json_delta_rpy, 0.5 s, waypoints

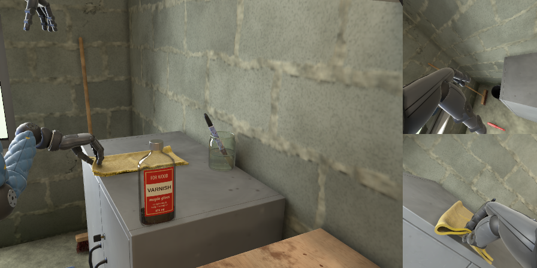R 403 -311 34, 36 -37 -86, 60 -62 51, 3, tips 17 32 125, 24 53 126, 6 51 126, -13 48 121. L 495 -57 452, 0 0 -100, -100 0 0, 96, tips 17 13 122, 29 -106 123, 6 -107 125, -18 -107 121. Camera -504 -958 448, 91 29 -29, 31 -95 2

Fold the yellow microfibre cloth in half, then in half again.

{"right": {"position": {"x": 21.4, "y": -22.1, "z": 22.2}, "rotation": {"roll": 14.9, "pitch": 13.8, "yaw": 1.8}, "grip": 0.00, "thumb": {"thumb_x": 4.0, "thumb_y": 38.1, "thumb_z": -17.1}, "index": {"index_x": -2.1, "index_y": -22.1, "index_z": -9.3}, "middle": {"middle_x": 0.0, "middle_y": -9.2, "middle_z": -6.2}, "ring": {"ring_x": -0.4, "ring_y": -0.3, "ring_z": -0.1}}, "left": {"position": {"x": 0.2, "y": -0.1, "z": -0.3}}}
